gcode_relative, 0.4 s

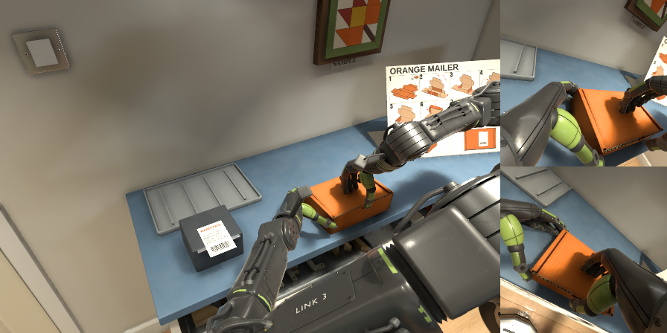R 403 24 75, -8 0 -100, 100 1 -8, 55, tips 15 11 124, 21 82 125, 4 82 125, -13 83 122, -27 85 109. L 441 112 42, 0 -87 -49, -100 0 0, 96, tips 14 22 118, 21 -115 118, 4 -114 121, -12 -109 121, -28 -108 100. Base. Camera -57 514 620, 75 -33 -58, -42 -91 -4

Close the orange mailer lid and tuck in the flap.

T1 G91 G1 X0.7 Y0.8 Z3.3 A0.2 B-3.8 C-0.1 S58.7
T1 M100 (index) -0.1 1.7 0.8
T1 M100 (middle) 0.9 -0.3 -0.1
T2 G91 G1 X0.0 Y1.0 Z0.5
